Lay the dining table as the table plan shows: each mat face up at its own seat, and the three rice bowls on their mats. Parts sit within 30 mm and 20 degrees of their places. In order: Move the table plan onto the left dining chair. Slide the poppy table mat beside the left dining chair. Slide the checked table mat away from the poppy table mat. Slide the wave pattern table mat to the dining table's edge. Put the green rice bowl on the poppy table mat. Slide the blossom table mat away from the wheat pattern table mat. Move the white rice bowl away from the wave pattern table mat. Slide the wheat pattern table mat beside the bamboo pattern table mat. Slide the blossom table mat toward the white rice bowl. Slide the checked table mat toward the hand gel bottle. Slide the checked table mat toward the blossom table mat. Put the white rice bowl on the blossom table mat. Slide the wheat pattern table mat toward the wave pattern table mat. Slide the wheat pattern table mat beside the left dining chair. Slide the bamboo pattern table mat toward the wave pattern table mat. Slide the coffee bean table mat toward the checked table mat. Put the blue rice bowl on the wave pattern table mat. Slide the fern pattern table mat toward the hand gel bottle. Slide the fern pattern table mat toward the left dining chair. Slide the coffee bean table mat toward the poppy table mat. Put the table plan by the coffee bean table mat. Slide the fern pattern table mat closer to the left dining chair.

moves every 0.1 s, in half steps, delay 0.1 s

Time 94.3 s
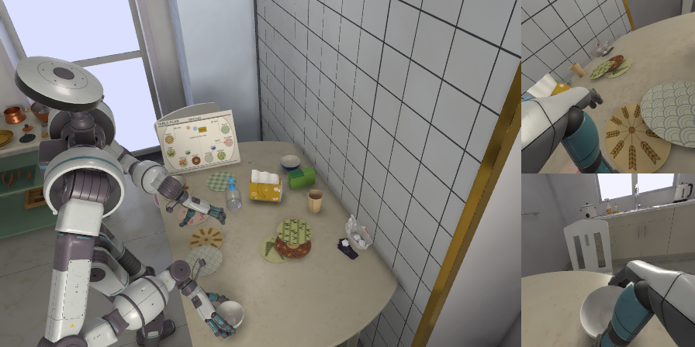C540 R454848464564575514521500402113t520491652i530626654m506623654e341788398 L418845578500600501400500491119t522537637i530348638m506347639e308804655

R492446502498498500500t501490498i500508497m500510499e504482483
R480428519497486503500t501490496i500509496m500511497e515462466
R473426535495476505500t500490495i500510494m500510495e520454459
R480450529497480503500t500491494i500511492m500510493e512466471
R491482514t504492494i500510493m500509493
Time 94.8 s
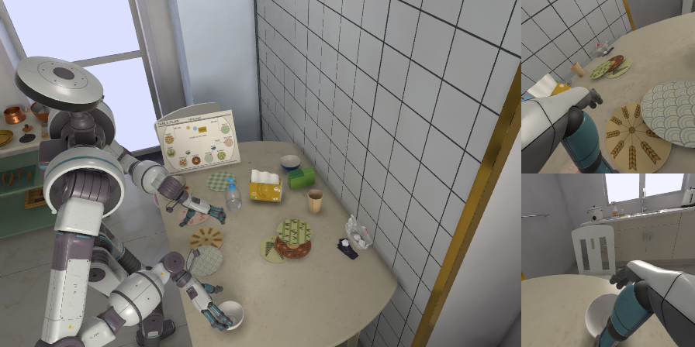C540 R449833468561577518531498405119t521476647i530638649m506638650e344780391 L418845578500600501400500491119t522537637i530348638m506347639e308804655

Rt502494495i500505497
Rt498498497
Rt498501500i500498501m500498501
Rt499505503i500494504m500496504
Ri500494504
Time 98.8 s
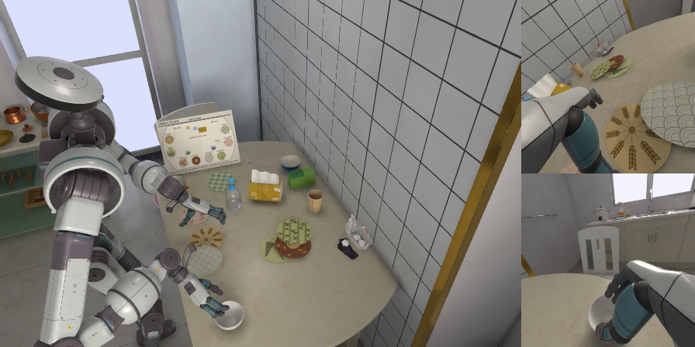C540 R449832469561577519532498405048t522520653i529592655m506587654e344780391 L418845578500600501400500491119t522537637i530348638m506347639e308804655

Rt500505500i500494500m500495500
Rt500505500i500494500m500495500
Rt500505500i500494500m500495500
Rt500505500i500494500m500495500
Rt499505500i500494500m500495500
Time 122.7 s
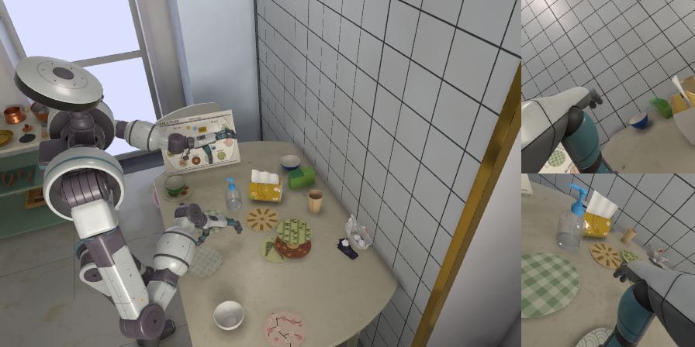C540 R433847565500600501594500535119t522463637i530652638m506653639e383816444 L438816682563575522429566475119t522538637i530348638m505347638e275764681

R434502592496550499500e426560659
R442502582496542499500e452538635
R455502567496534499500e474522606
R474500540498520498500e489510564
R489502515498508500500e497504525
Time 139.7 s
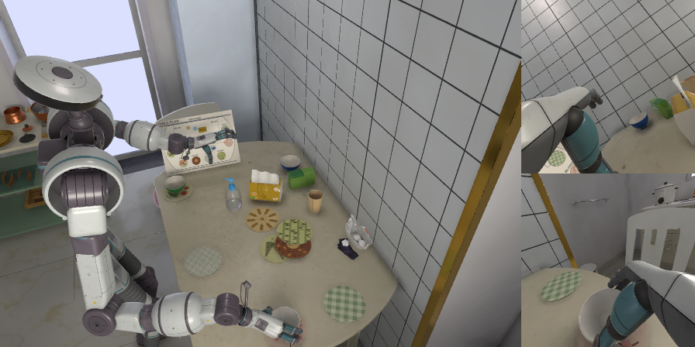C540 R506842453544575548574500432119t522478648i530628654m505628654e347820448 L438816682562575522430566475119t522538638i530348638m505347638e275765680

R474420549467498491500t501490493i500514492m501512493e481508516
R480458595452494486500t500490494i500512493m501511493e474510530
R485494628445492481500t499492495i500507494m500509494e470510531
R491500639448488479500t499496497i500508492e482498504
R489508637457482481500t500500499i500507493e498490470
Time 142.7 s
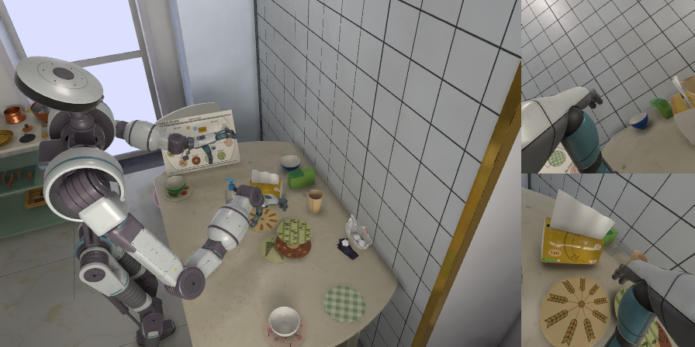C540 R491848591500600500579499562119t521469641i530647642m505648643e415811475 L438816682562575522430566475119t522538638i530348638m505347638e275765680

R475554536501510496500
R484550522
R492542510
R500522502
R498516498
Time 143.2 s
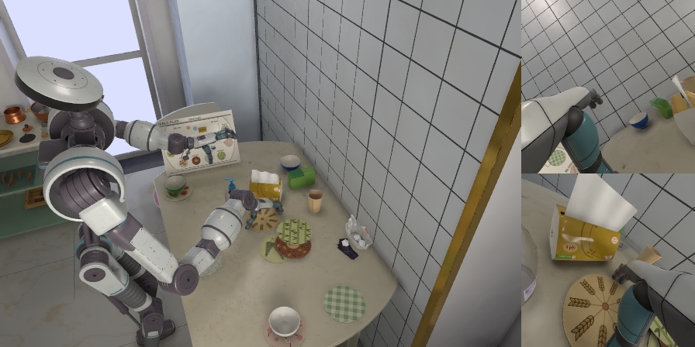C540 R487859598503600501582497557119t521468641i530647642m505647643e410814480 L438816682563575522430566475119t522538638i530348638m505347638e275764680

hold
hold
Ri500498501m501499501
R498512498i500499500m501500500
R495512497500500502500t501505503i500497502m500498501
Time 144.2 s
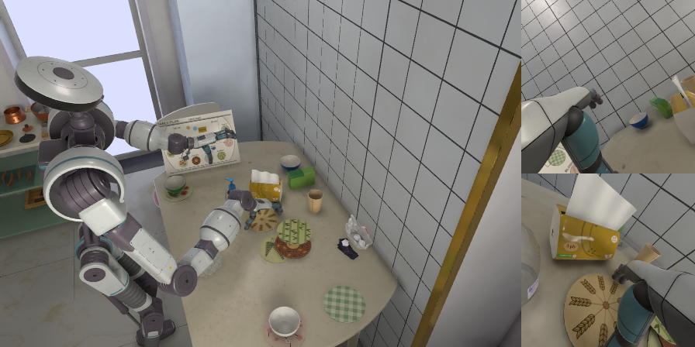C540 R484858596502600501585498553119t520471643i530648642m506649642e407815479 L438816682562575522429566475119t522538638i530348638m505347638e275765680

R428514452498528500500
R412514445498532502500m500496502
R403514448497534503500
R396514453496528501500
R391514462496520501500t502501500i499495502m500495502
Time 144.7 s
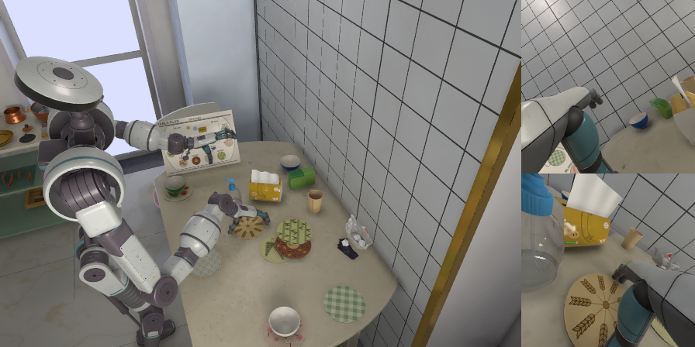C540 R464858584502600501595498530119t521471643i530648642m506649642e385823473 L438816682563575522430566475119t522538638i530348638m505347638e275765680

R388514475497512503500
R386514492t501503501i500495502m500496501
R388514512
R393514527
R404514537
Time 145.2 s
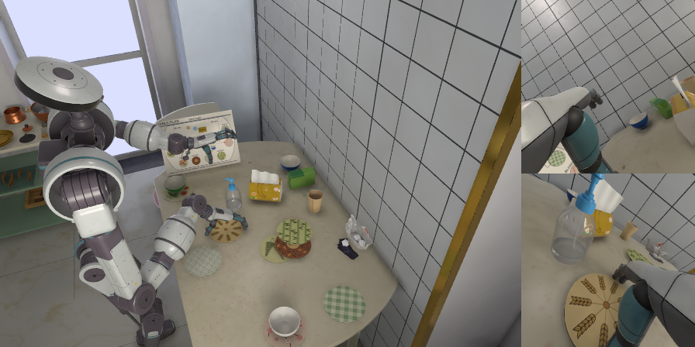C540 R437858584502600501597498525119t520471642i530648642m505649642e366826471 L438816682563575522430566475119t522538638i530348638m505347638e275765680

R416514537
R431512531
R444512525
R464514514
hold
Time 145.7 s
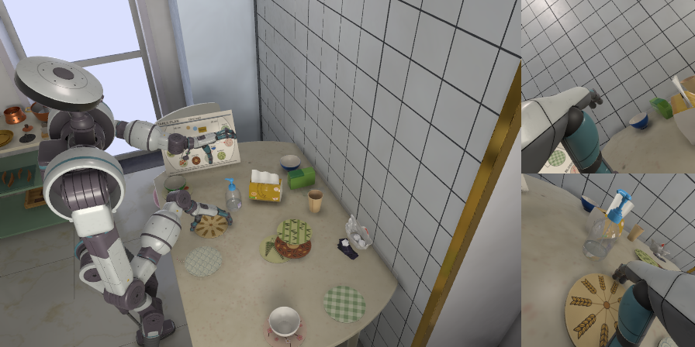C540 R422858590502600500597498525119t519472642i530648642m505649642e357827476 L438816682563575522430566475119t522538638i530348638m505347638e275765681

hold
hold
R498482500t502501501i500496502m501497501 L480506484490488508500t500496503i500504503m500504503
R504450499502500500500t503498500i500499500m501500500e538498494 L455510465479476517500t500494503i500505504m500505504
R533420491512504491500t501493497i500504496m500505497e565494471 L433514445470466523500t500495503m500505504
R563414478521506485500t500492495i500507495m500506496e558492457 L422520431466458530500
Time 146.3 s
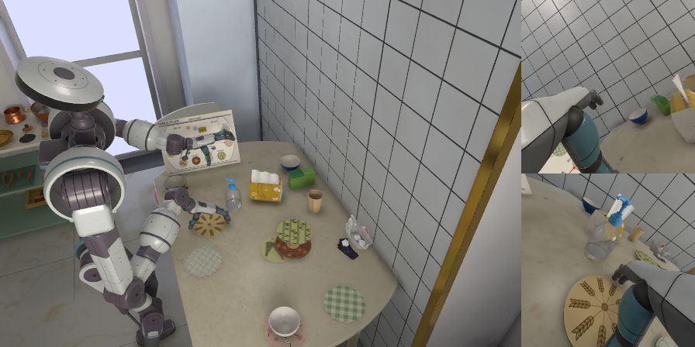C540 R423852591503600502597496524119t522471643i530646642m506648642e363826474 L432817678555581521429558461119t522533640i529352641m505351641e274759683

R587426469528510479500i500505496 L416526416465454534500
R601442468533512474500t500497497e500492451 L420528407466456534500m500499500e507550476
R609456466533514472500e498492451 L430534396472458531500t500499501i500504502m500502501e516588453
R613466465529516471500e508492459 L441536388478462529500t500504498i501500500m500500501
R619476464521516475500e523492473 L454538381482466529500t500500499
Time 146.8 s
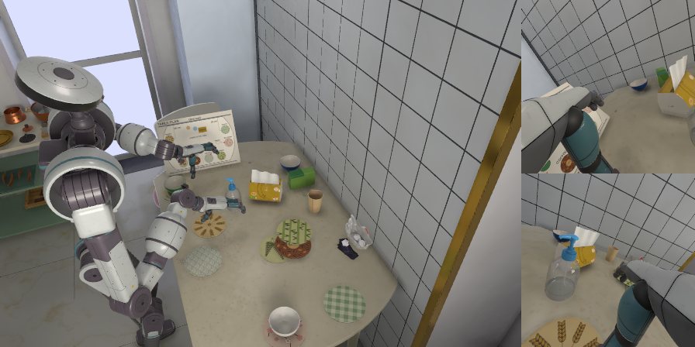C540 R448835584524594525596473511119t521463637i530652637m506653639e367824463 L411825655527596510441525423119t522531642i529355643m505353643e276774675

R623486465514516481500e532494489 L467538378483470526500t500495502i500504502m500503501
R626494466508518488500e544494507 L481540375487474523500t499500500i500499500m501500500
R624506469500518498500e556494521 L495544374490478521500t500501499
R627512470493516508500e571492534 L512544375493484516500t500502499m500498499
R625522471487516517500e583488543 L525544378496488511500
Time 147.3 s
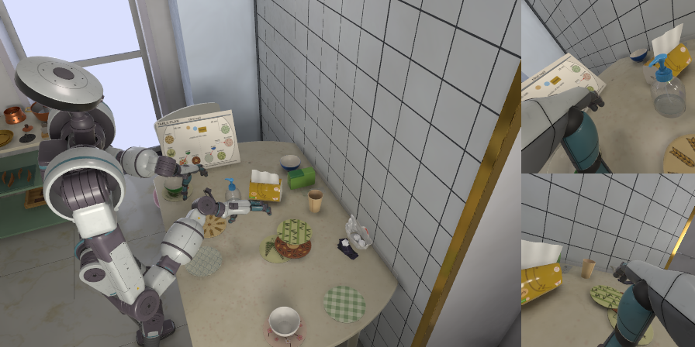C540 R480832576537589528593463495119t522463637i530652637m506653639e381822465 L405834624507600502458505409119t522530642i530353643m506353644e291804649

R623530471483516526500e596482555 L531540389498492509500
R621530474481514533500e604476565 L532536401497492507500
R610530478479512535500e608466564 L525532419497494505500e543546415
R597530483479512535500e612456555 L519526437497496505500e519540408
R582522484483510532500e599454550 L510514463e504524434
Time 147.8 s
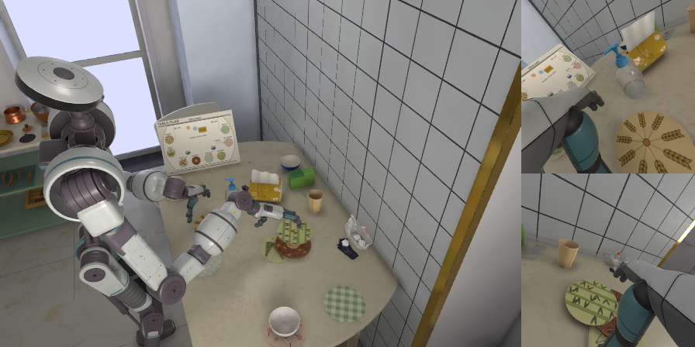C540 R510841569515599509598487487119t522463637i530652637m506653639e407815480 L412844598501600501465501406119t522532641i530353642m506352643e305819626

R566518485486508528500e576460547
R537510492491504516500
L498500502
hold
hold
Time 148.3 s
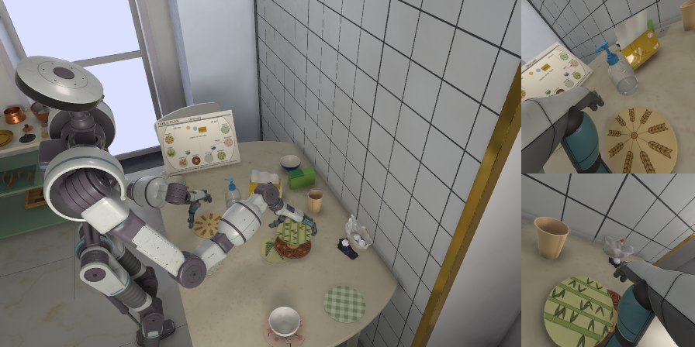C540 R521844566498600500599502483119t522463637i530652637m506653639e417810486 L413845595500600500465500406119t522532641i530353642m506352643e304820622

hold
hold
R500502502
R502502502
hold
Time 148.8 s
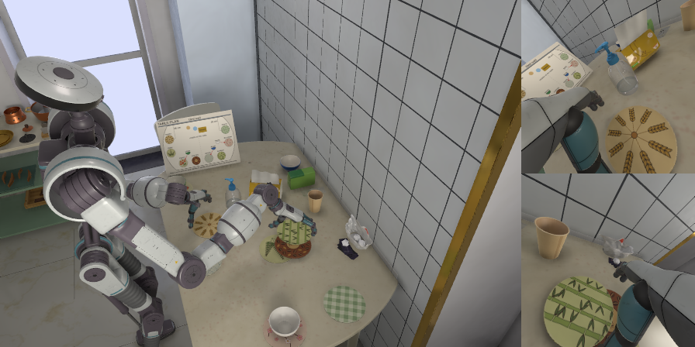C540 R521844566499600500599501483119t522463637i530652637m506653639e417810486 L413845595500600500465500406119t522532641i530353642m506352643e304820622

hold
hold
L520524487e502514454
L540546475502500502500e505526411
R500502498 L547560469e503528391
L542558475504500499500e499520400
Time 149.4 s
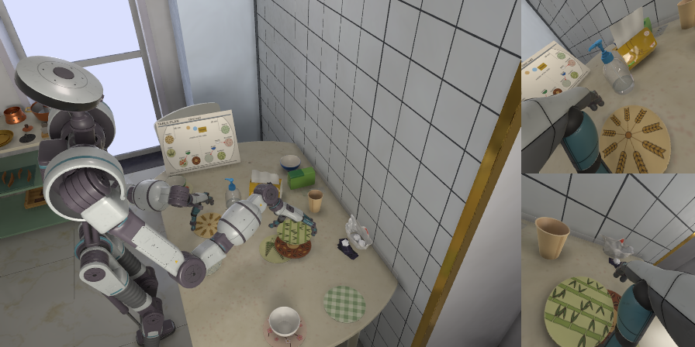C540 R521844567499600500599501483119t522463637i530652637m506653639e417810486 L418851592499600501465500406119t522531641i530353642m506352643e305824608

L525552484e494510434
L509542494e492502473
L502524500
Li500501500
Lm501501501
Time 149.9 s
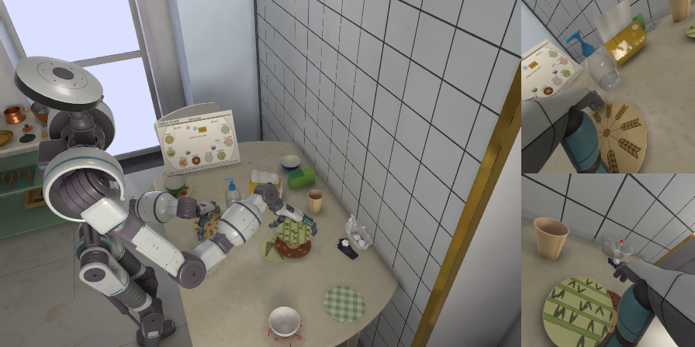C540 R521844566499600500599501483119t522463637i530652637m506653639e417810486 L422860590500600502465502406119t522532641i530352642m505351642e305825600

Lm501502501
Lt500498501i500503502m500501500
L498510500i500501500
L497510503t500495503i500504502m500502501
L497510505
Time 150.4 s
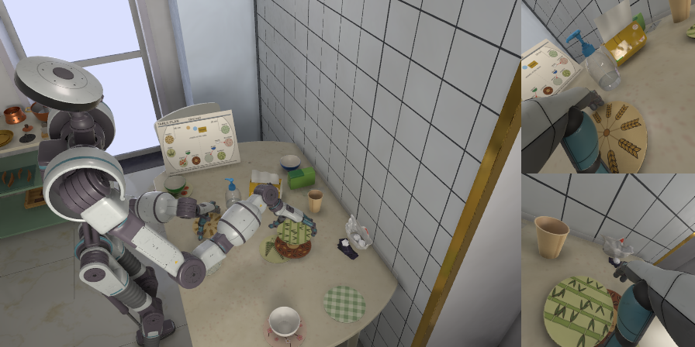C540 R521844566499600500599501483119t522463637i530652637m506653639e417810486 L422860590500600502465502406119t522532641i530352641m506351642e304825600

L496510509
L489512523m500502501
R500500502 L481512543
L472510570498500502500
L467510591
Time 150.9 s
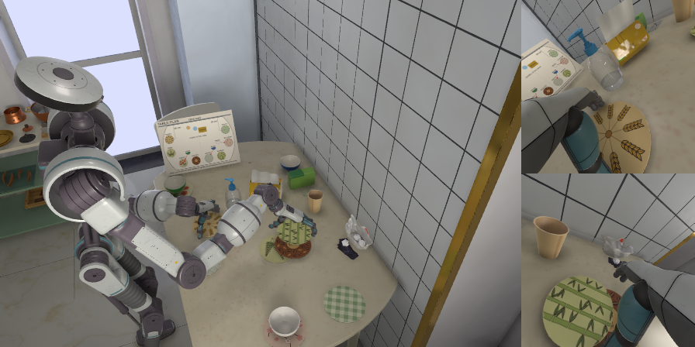C540 R521844566499600500599501483119t522463637i530652637m506653639e417810486 L420860595500600502465502406119t523533641i531354643m507353642e300824604

L466510608
L472508615498502500500
L489510619496506501500
L508510619498510502500
L524510618498510502500
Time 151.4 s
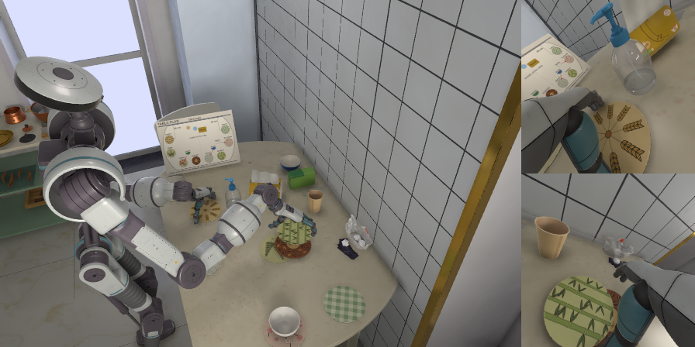C540 R520844566499600500599501483119t522463637i530652637m506653639e417810486 L415859622500600502462502408119t522532641i530354643m507354642e291818621

L534510617498510500500
L538510617496512501500
L539510614496512501500
L543510613498510500500t501494503m499499501
L549510610498508500500
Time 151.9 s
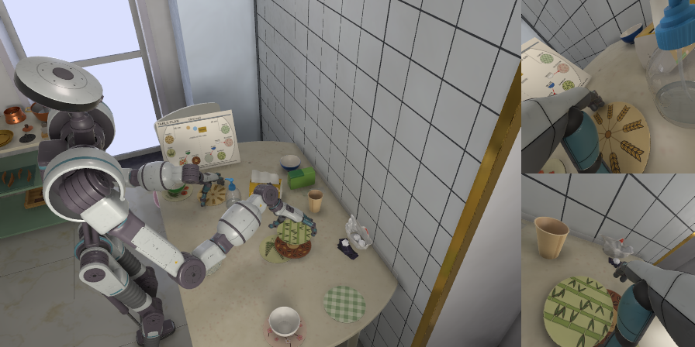C540 R521844566499600500599501483119t522463637i530652637m506653639e417810486 L424859650499600502453502412119t522532641i530354643m506354642e296813636

L563510601
L579510589
L594512574498496500500
L600512564498494500500
L605512559498490500500
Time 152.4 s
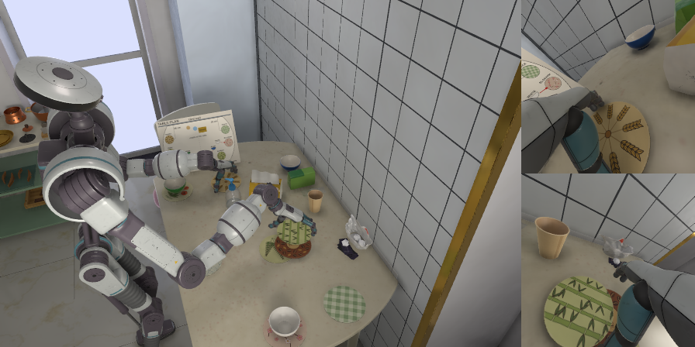C540 R520844566499600500599501483119t522463637i530652637m506653639e417810486 L442859673499600502452502412119t521532642i530354643m504354643e316812643

L605512559498484498500
L600512562498474498500
L592512566498466500500
L585512571498460500500
L576514576498460500500
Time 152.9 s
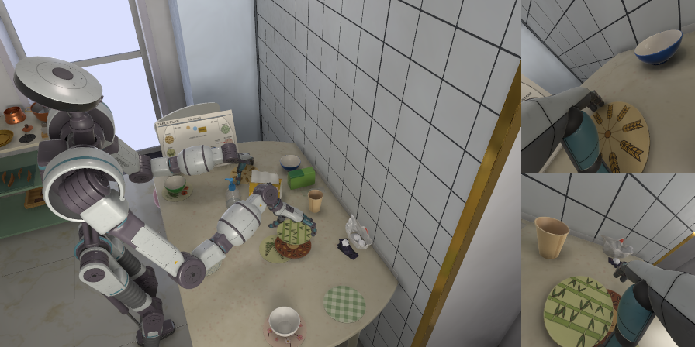C540 R520844566499600500599501483119t522463637i530652637m506653639e417810486 L467859689499600502471501404119t521532642i530354643m504354643e349809639

L569514581498460500500
L562514585498460500500t502495502i499503501m502500501
L546514590498458500500
L526514593498460500500
L501514598498460500500
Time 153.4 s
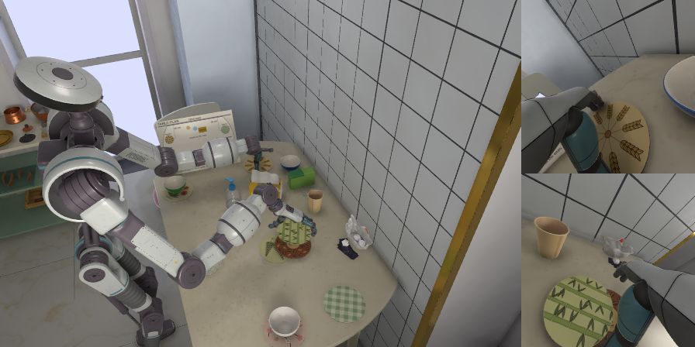C540 R521844566499600500599501483119t522463637i530652637m506653639e417810486 L482859709498600501507501400119t522531641i529354642m506354643e379795640

L481514600498460500500t499495503i500501501
L469516601498462498500
L468514589500466500500t500496502m499500501
L472514570500472500500
L479514552500478500500
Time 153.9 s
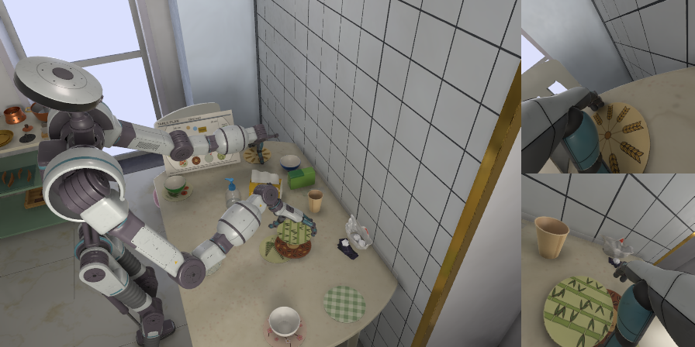C540 R520844566499600500599501483119t522463637i530652637m506653639e417810486 L478859732498600500538501408119t521531642i529355643m507355643e394775648

L486514530
L491514514
Lt502497502i500502501
hold
R503504505498500500500t500501502i500499501m500498502
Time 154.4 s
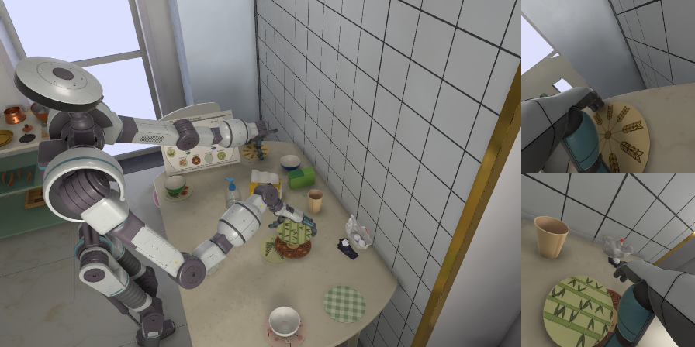C540 R520844566499600500599501483119t522463637i530652637m506653639e417810486 L476859737499600500544501410119t522531642i529355643m506355643e398769649

R509522523496500501500t500505504i500496504m500495504e526484507
R515542542495502503500i500496504m500495504e537476521
R518554545495502503500t500503501i500499500m500499500e528480537 Lt502497501m499500500
R513556540495500503500t500510505i500493503m500496501e511490543
R507548523t500499499i500498501m500499500e502498526
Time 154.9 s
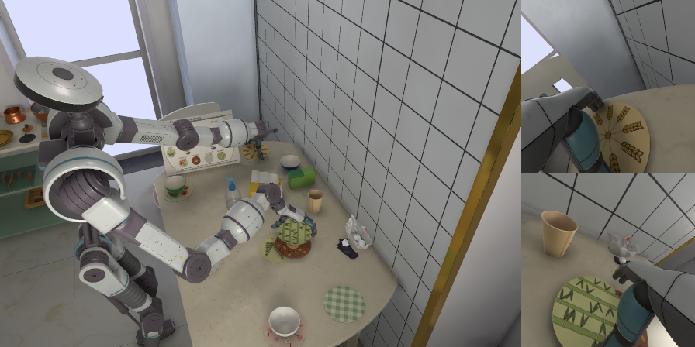C540 R523852573497600496598502482119t522468641i530649640m506649642e423806493 L476859737499600500544501410119t522531642i529355643m506355643e398769650

R502538510t500500501e496502511
R500522502t500507503i500494502m500496501e496502501
Rt500506503i500495502m500497501
R500512500t500504502m500497503
Rt501503501i500497502m500498502
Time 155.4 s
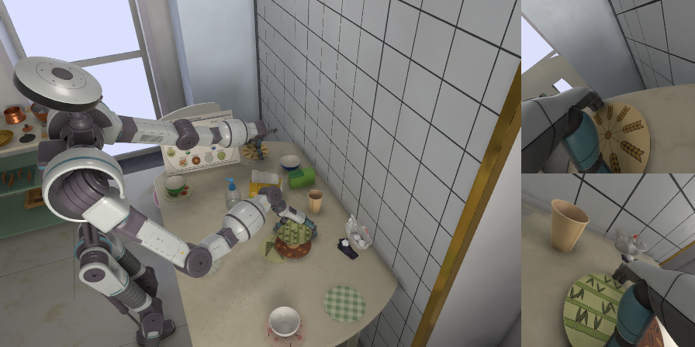C540 R524857575497600495598502482119t521469642i530647641m506646642e423806494 L476859737499600500544501410119t523531642i529355643m506355643e398768649

hold
R498514500m500499501
R497514503500500500500
R497514505
R495512507498500502500
